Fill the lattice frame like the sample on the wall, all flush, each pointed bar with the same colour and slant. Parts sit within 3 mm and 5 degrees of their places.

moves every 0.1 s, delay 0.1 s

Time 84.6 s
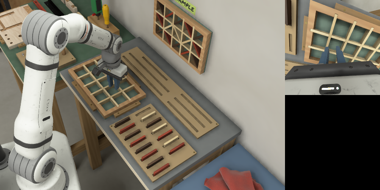C548 R475750480499600500418499557020e442630417

R518500445500511499500
R518501445500511499500
R518502446499511500500
R517506451499511500500
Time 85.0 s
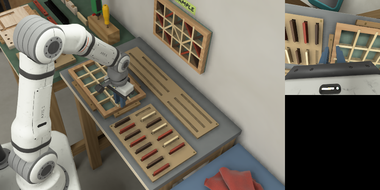C548 R483750457499600501429499570020e442626405

R514509459499511500500
R510510470499510500500
R507509481499509500500
R504506491
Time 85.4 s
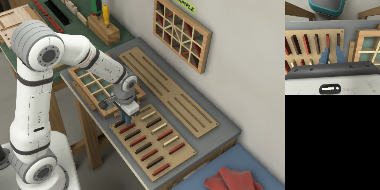C548 R489754442499600500440499580020e444626401

hold
hold
hold
R500507500
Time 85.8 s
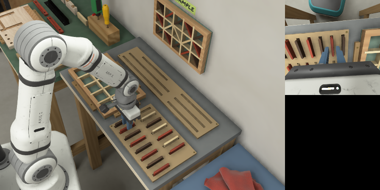C548 R489755440499600500443500582020e444626401

R500514499
R500514499500501500500
R500508500
hold
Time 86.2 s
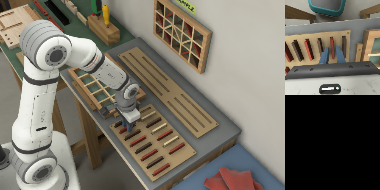C548 R489759440499600500443500582020e447627404

hold
R500500500500500500480
hold
hold
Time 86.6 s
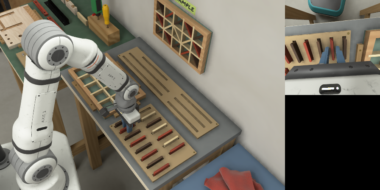C548 R489760440499600500443500582010e448627404

hold
hold
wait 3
R500493500
R500485501500499500500
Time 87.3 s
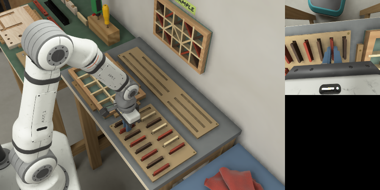C548 R489760440499600500443500582007e448627404

R497477506500497500500
R494474512500494500500
R489479523500491500500
R484488532500489500500
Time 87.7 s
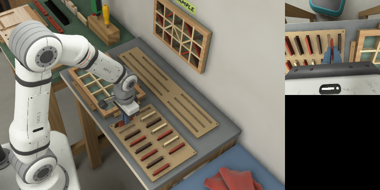C548 R487750445499600500437500578007e441625400

R479496542500488500500
R476499547500488500500
R474500550501488500500
R475500550501488501500
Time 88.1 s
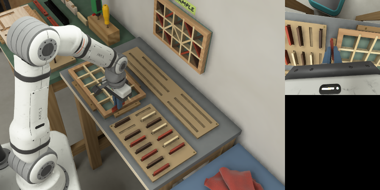C548 R478749461500600499426501567007e440626406

R475500551501489501500
R475500551500489501500
R474501551500489500500
R474501550501488500500
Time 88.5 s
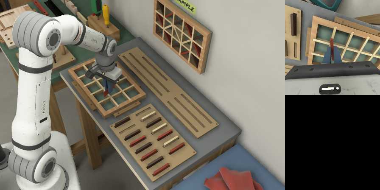C548 R466749485499600499415500552007e438630420

R475500550501488500500
R475500550501488501500
R475502551500489500500
R475503549500489500500
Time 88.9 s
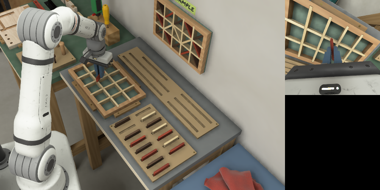C548 R457749503499600499408500539007e436634429

R477506544500488500500
R481508537501488501500
R487510527501490501500
R492509518501492500500
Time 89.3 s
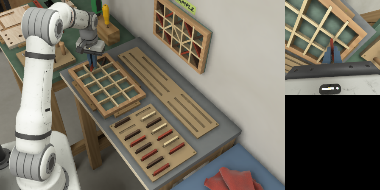C548 R447752521499600499402499522007e433644444

R496506509
hold
R500500500500500500500
hold
hold
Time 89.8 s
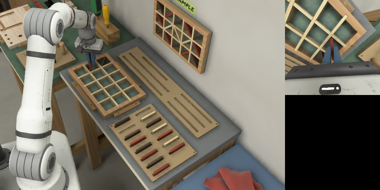C548 R446754523500600499402500518007e433645446

R500499499
R500500499
R500503499
R500507499
R500510500
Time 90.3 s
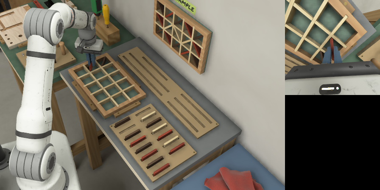C548 R446755523500600499402500518007e433646447

R500512500
R500511500
R500509499
R500505500
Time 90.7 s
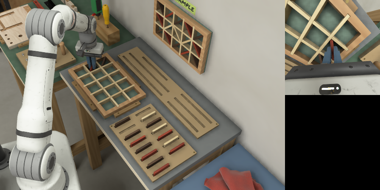C548 R446759523500600499402500518007e433647448

R500502500
hold
hold
R500501500500500500513
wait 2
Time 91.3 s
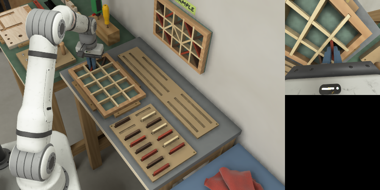C548 R446760523500600499402500518012e433648449

R500500500
hold
hold
R500495500
R500487500
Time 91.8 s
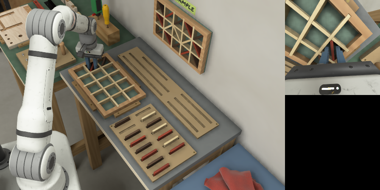C548 R446760523500600499402500518020e433648449

R501481497500502500500
R504480491500505500500
R509483482500509500500
R514489471500511500500
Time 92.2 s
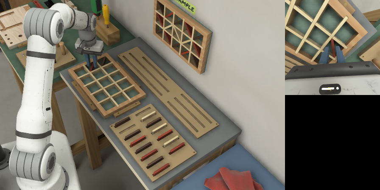C548 R447753521500600499403500522020e433643443

R519494461500512500500
R523497453500513500500
R525499449500513500500
R525500448500513500500
